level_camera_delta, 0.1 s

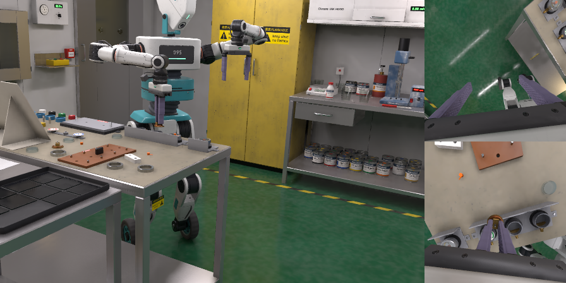R -216 407 1870, 0 100 -1, -58 1 81, 15. L 130 240 2217, 0 100 0, -86 0 -51, 128. Base. Camera 512, 1 25 97, 100 -5 0

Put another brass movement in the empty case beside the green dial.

R492501534501482500485 L500500500500500500500 B500500500
